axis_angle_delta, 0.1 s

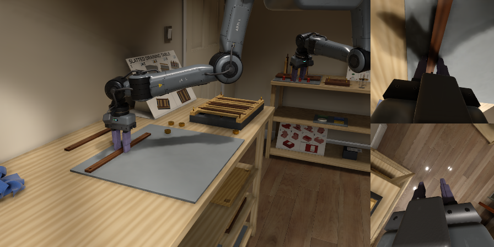R 408 -378 144, 29 -20 -94, -10 -98 18, 40. L 155 631 23, 0 -1 -100, -76 -65 0, 29. Base. Camera -882 873 469, 86 -40 -32, -42 -91 0

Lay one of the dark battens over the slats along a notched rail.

left position: 0.0 0.0 0.0; gripper: 0.0
base: 0.0 0.0 0.0
